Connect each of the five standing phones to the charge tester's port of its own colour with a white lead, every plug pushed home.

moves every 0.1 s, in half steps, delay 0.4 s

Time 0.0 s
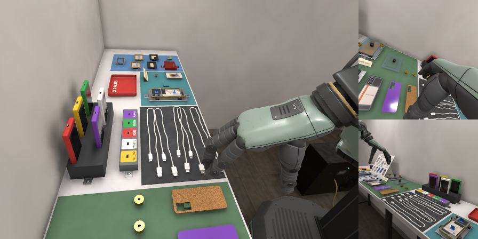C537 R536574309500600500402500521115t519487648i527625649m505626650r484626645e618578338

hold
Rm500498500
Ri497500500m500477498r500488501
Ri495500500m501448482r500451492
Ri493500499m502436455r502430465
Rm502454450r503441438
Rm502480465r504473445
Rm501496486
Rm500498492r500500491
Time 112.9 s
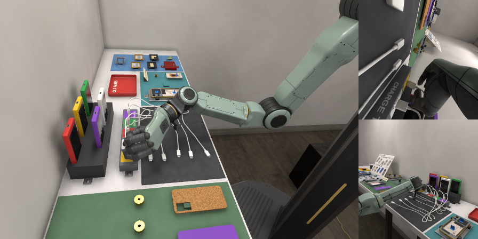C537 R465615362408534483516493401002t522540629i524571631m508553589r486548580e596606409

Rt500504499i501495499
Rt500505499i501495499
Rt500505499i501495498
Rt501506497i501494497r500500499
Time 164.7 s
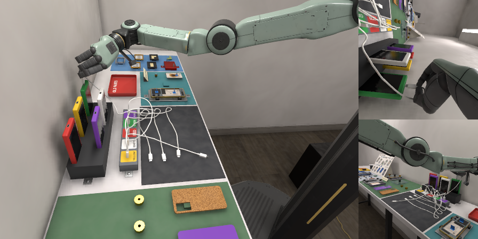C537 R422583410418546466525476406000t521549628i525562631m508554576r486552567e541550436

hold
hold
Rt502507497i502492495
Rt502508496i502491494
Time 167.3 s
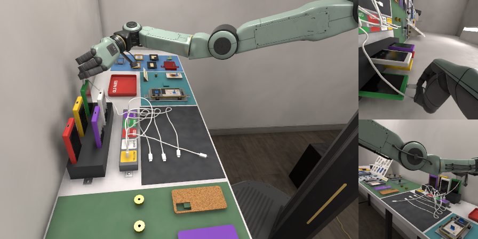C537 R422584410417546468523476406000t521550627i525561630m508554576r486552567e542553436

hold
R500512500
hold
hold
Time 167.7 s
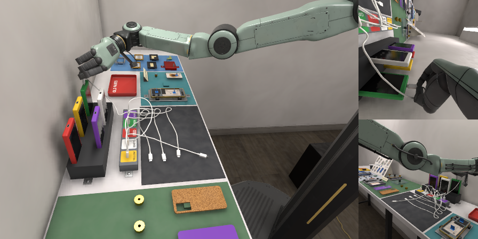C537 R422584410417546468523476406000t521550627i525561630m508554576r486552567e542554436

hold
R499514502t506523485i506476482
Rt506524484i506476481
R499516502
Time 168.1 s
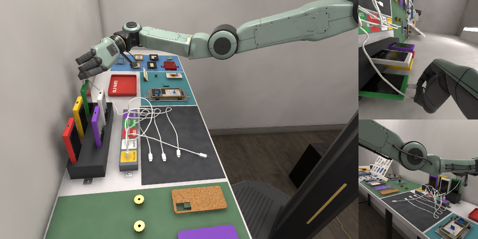C537 R422584410417546468523476406000t521550627i525561630m508554576r486552567e542554436

R499518502
R500518500
hold
R499518502
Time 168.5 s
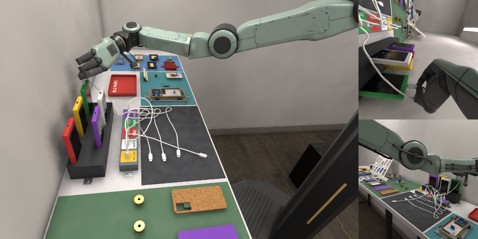C537 R422584410417546468523476406000t520550627i525561630m508554576r486552567e542553436

hold
Ri506475481
R500520500
hold
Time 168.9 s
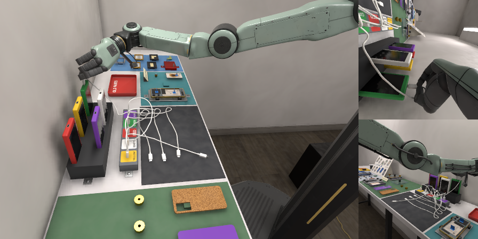C537 R422584410417546468523476406000t520551627i525562630m508554576r486552567e542553436

hold
R499518502
hold
hold
R499520502
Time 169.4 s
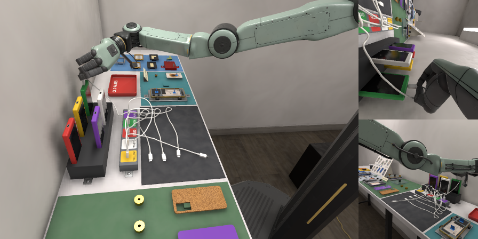C537 R422584410417546468523476406000t520551627i525561630m508554576r486552567e542553436

hold
R499522502
hold
hold
R500518500
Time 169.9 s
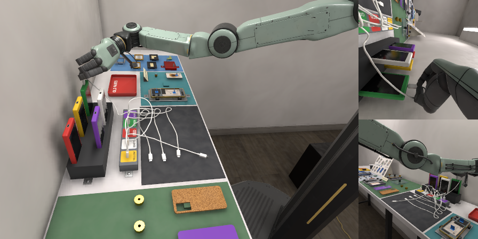C537 R422584411417546468523476406000t520551627i525562630m508554576r486552567e542552436

R499518502
hold
R499520502
R500520500
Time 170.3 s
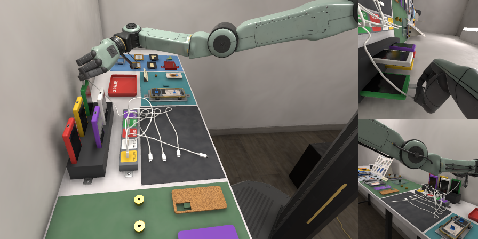C537 R422585411417546468523476406000t520550627i525561630m508554576r486552567e541552436

hold
hold
hold
R499512502t506521486i505478484m500500501r500499501
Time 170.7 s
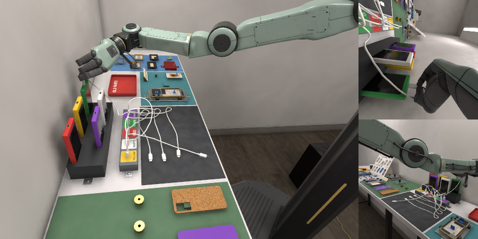C537 R422585411417546468523476406000t520550627i525561630m508554576r486552567e541552436

R500506500t504508494i502492493m500500502r500498505
R500504500t502492501i499508499m500500507r500496509
Rt502486503i498515501m500499508r500498508
Rt502484504i498516502r500499507
Rt502487502i499511501r500500504
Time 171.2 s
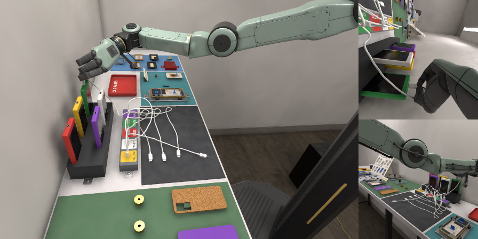C537 R422585411417546468523476406000t521550627i525561630m508554576r486552568e542553436

R502498501t501492500i500502500m499500506
R506498502
R513496506t499500500i500498500
R522496511t499504500m500500501
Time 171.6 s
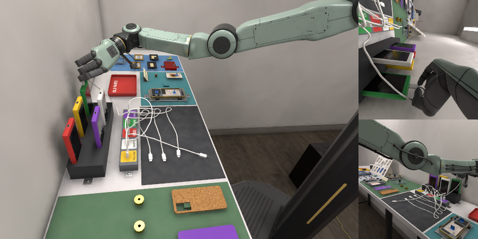C537 R422586411417546468523476406009t522537629i524577630m508553584r487549578e542553436

R534490512
R543488514t500503500
R532490511t500502500
hold
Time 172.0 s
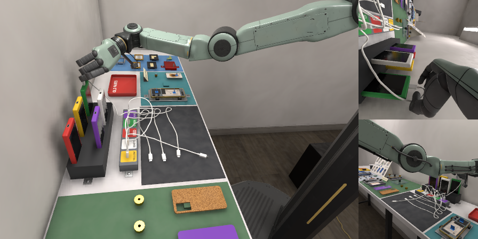C537 R424585412417546468523476406013t523532629i524577630m508553590r487549579e545559436

R501500498
hold
R500500500
hold
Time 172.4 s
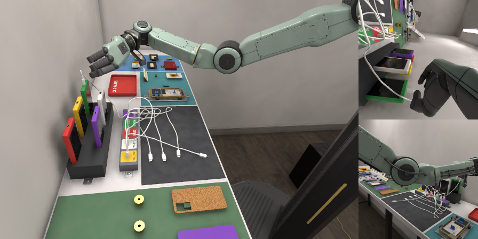C537 R431583414417546469523476405009t522536629i524577630m508553590r487549579e550568436

R504498501i500499500
R527494504t500500499i500498499
R552490509t500504498i500495498m500500497r500500498
R564486511t500500499i500499500m501500500r500500501
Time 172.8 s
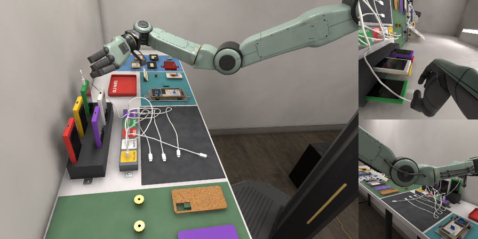C537 R431583414417546468523476406009t522536629i524577630m508553590r487549579e550567436

R566486508497504495500t500503499i500497499m500500499r500500499
R565492499491512485500t500499501i500502501m500500502r500500501
R565496494488516480500t500499501
R566496492488520477500
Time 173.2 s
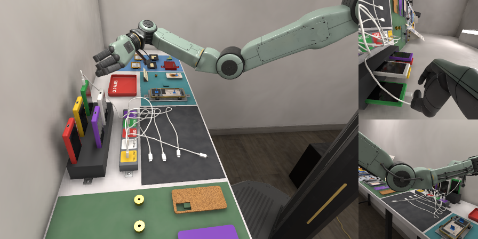C537 R438581415417546469522476405006t522538628i524574629m508553588r487549579e558577436

R569498489484526472500
R570502485480530465500
R566506476478532461500
R561508473478534461500
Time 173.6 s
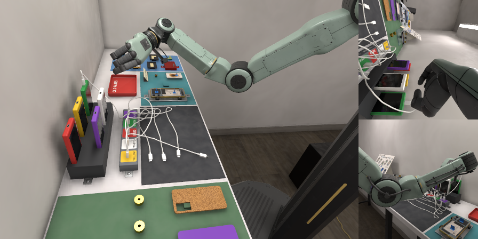C537 R453580415420554474510469406007t522538628i524575630m508552590r487548579e569589433

R560512471478536461500
R558514470477536458500
R556516466476536457500
R557522462476538454500
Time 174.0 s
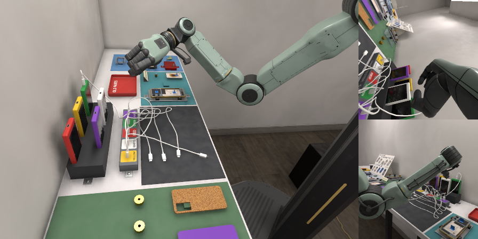C537 R469581412432571483477457413007t522538628i524576630m508553590r487549579e581598427

R558528457476540454500
R557530453476540454500
R556534450474540453500
R555542449474542453500
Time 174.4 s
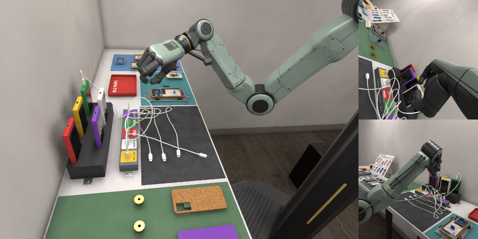C537 R484586404456588485436457436007t522538628i524576630m508553590r487549579e589603421

R553554445474540453500
R550566440476538454500
R545580442479536457500
R533590450486524473500
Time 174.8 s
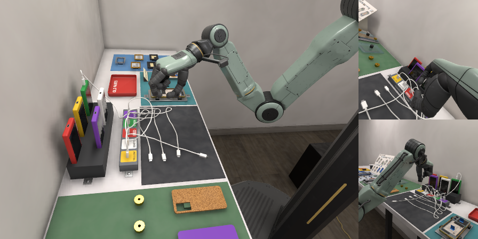C537 R496593394480595478411472464007t522538628i524576630m508553590r487549579e596606415

R518590463493510489500
R507572479
R499548492500500500500
R497524497
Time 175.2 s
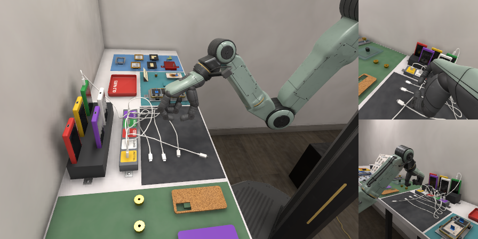C537 R508609381502593464400500493007t522537628i524576630m508553590r487549579e606610410

hold
hold
hold
hold
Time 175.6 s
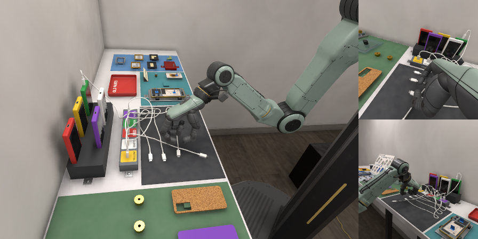C537 R509623377504593463400503495007t522537628i524576630m508553590r487549579e613611410

R508492499500490500500
R515486497502478501500
R523484498503464503500
R529486496503454503500
R531490494503446503500
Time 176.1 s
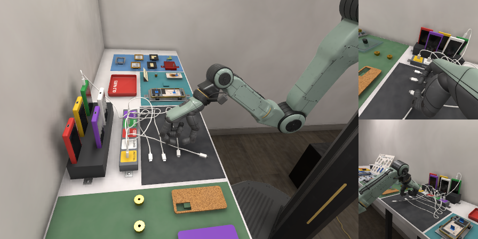C537 R509623376504593463400503494007t522537628i524576630m508553590r487549579e612611410

R531494494504440501500
R532500493506438502500
R529504493505438504500
R532506493503438503500
